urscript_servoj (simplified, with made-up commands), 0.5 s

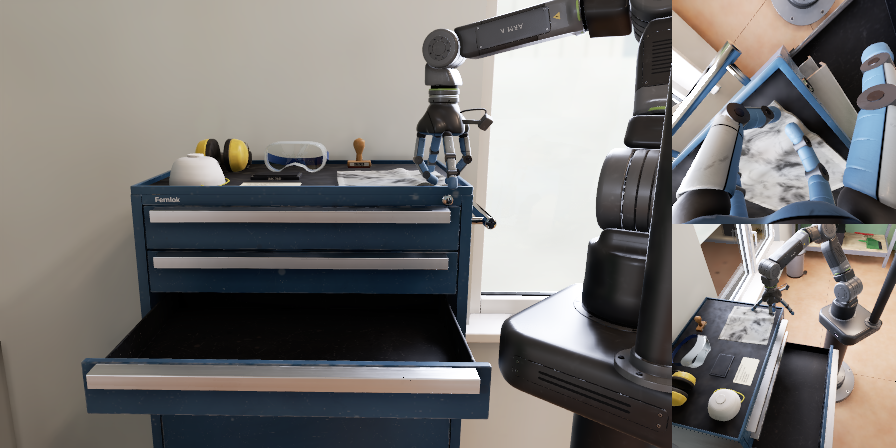R joints 81 37 89 104 142 -78 148, 439 -103 312, 0 0 -100, 66 75 0, 13, tips 0 -16 145, 103 0 138, 0 13 144, -108 0 135. Camera -220 805 476, 71 -66 -23, -68 -73 0
servoj([1.4198, 0.6390, 1.5610, 1.8206, 2.4869, -1.3672, 2.5892])
rq_move(233)
set_thumb([0.000, -0.016, 0.145])
set_index([0.103, 0.000, 0.138])
set_middle([0.000, 0.013, 0.144])
set_ring([-0.108, 0.000, 0.135])

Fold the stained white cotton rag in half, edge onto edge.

servoj([1.4376, 0.6175, 1.5974, 1.7742, 2.5182, -1.4192, 2.5680])
rq_move(198)
set_thumb([0.000, -0.025, 0.146])
set_index([0.115, 0.000, 0.129])
set_middle([0.000, 0.025, 0.147])
set_ring([-0.114, 0.000, 0.129])
